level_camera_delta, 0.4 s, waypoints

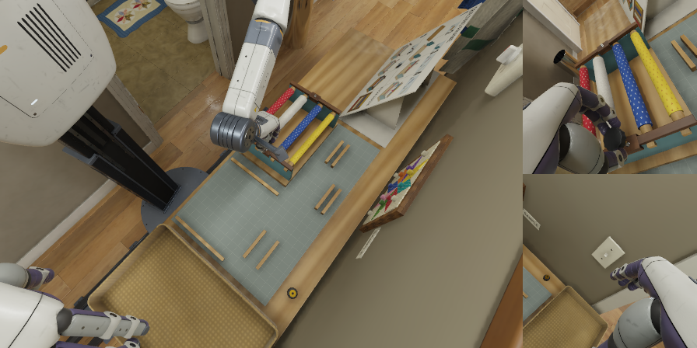R -178 283 -27, 0 100 0, 90 0 -44, 96, tips 15 -12 123, 21 106 124, 4 106 125, -13 107 122, -28 104 102. L 5 639 346, 0 100 0, -52 0 -85, 23, tips 15 -27 125, 24 -65 125, 6 -64 125, -11 -43 56, -22 -41 51. Base. Camera 802, -2 93 37, 100 2 0

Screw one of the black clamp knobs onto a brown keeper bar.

R500500500t500500500 L499509501501499501486t500490497i500503499m500507497r500500500l500500500 B500500500
